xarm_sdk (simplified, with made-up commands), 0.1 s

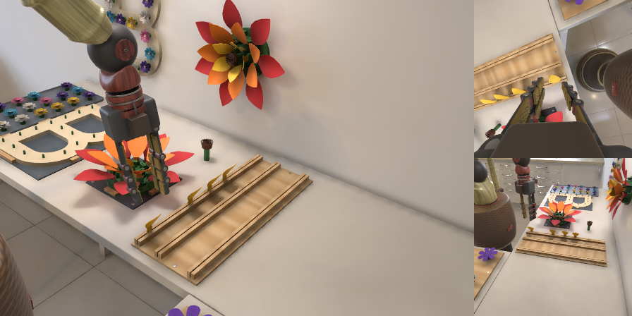R 439 -88 130, 11 -15 -98, -99 9 -12, 40. Base. Camera 53 -737 647, 59 62 -51, 74 -66 6
arm.set_servo_cartesian([438.8, -88.1, 130.0, -172.8, -8.1, -96.3])
arm.set_gripper_position(260)
base.move(0.0, 0.0, 0.0)

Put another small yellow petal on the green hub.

arm.set_servo_cartesian([437.1, -100.6, 107.7, -172.2, -8.3, -94.0])
base.move(0.1, 0.1, 0.0)
